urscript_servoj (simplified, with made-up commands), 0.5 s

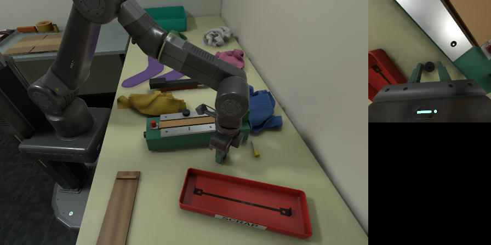R joints 8 52 62 0 66 20, 661 -153 15, -1 0 -100, 47 88 0, 39. Torso joints 329. Base. Camera 597 -527 529, -10 70 -71, 99 10 -4
servoj([0.1440, 0.9091, 1.0856, -0.0008, 1.1507, 0.3459])
rq_move(164)
set_torso([0.329])
set_base([0.000, 0.000, 0.0000])

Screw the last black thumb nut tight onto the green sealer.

servoj([0.1449, 0.9049, 1.0927, 0.0006, 1.1400, 0.3444])
rq_move(255)
set_base([0.000, 0.000, 0.0001])
